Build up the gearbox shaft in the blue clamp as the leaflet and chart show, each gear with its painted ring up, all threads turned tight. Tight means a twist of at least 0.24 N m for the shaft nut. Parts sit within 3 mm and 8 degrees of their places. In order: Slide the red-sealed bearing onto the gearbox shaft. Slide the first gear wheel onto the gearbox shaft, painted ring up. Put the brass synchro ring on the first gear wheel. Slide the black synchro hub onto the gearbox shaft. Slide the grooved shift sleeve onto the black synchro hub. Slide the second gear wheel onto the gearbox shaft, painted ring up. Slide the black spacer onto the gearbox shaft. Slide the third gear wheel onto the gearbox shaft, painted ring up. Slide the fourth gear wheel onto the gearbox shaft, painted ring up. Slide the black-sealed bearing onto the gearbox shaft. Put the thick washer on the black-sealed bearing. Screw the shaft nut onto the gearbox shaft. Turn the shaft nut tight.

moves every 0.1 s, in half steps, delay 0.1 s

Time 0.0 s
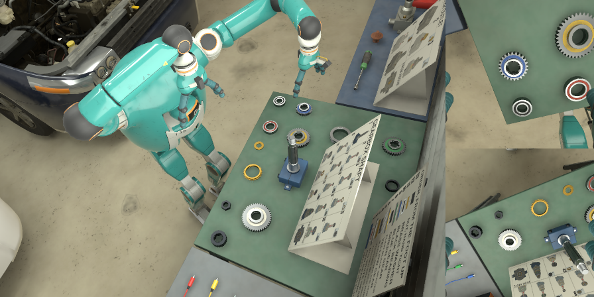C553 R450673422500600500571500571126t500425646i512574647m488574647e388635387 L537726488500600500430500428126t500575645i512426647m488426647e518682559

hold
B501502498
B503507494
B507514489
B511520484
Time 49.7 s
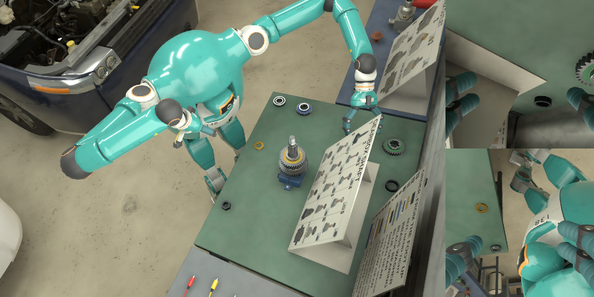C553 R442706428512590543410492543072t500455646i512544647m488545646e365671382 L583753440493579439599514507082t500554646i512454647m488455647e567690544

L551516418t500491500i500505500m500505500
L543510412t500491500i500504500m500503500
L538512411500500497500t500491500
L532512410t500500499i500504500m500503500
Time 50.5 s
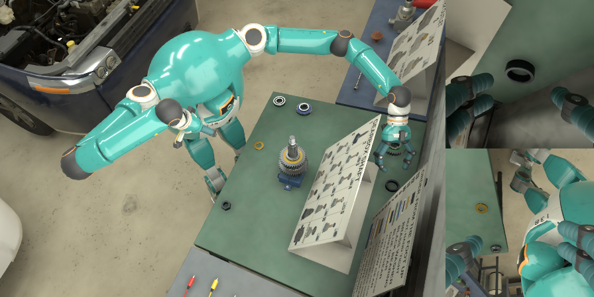C553 R442706428512590543410492543072t500455646i512544647m488545646e365671382 L597758407493580440599513507053t500538645i512468647m488468646e569708510

Lt500502500
hold
hold
L497518490
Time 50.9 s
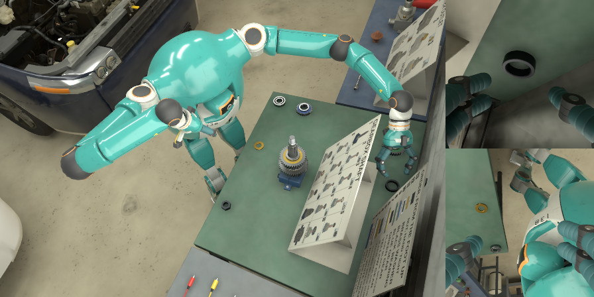C553 R442706428512590543410492543072t500455646i512544647m488545646e365671382 L597758404494579439599513507057t500538645i512464646m488464646e569708507

L496536478
L495542474
L497534477
L498524484
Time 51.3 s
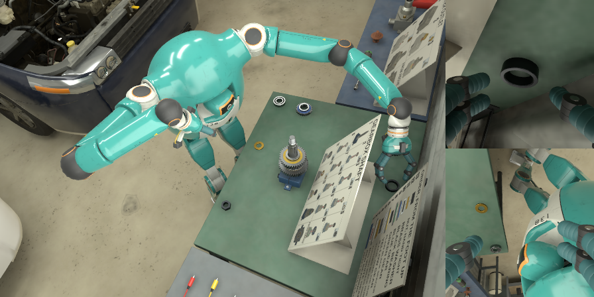C553 R442706428512590543410492543072t500455646i512544647m488545646e365671382 L596765399494579440599513507058t500538645i512464646m488463646e567713502

L499514488
L500508493
hold
hold
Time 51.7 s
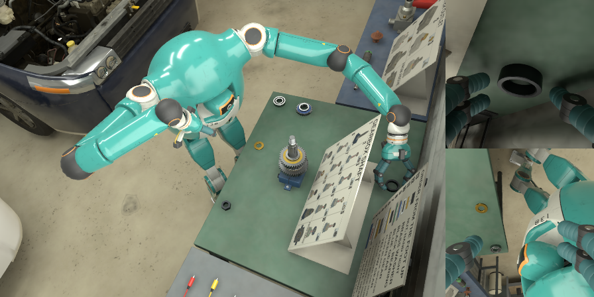C553 R442706428512590543410492543072t500455646i512544647m488545646e365671382 L596768397494579439599513507058t500538645i512463646m488463646e566714500

hold
Lt500499500i500512501
Lt500485500i500511501
Lt500482500i500511501
Li500512500
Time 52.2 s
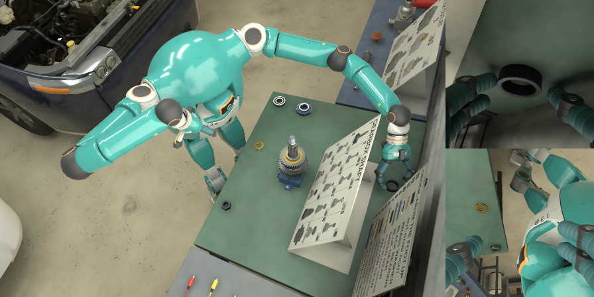C553 R442706428512590543410492543072t500455646i512544647m488545646e365671382 L596768397494579439599513507043t500528646i512472648m488463646e566714500

Li500512499
Li500514498
L500500500
Lt500493498
Li500512498
hold
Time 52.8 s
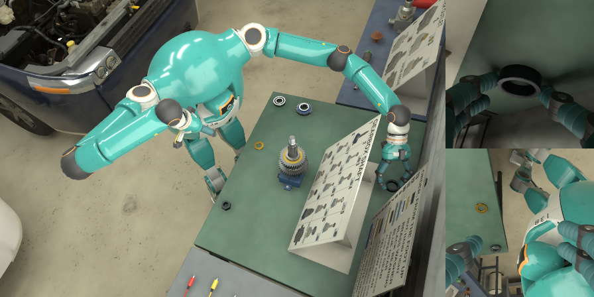C553 R442706428512590543410492543072t500455646i512544647m488545646e365671382 L596768397494579439599513507041t500526647i512472649m488463646e566714500

hold
L500478500
L500452500
L502420499
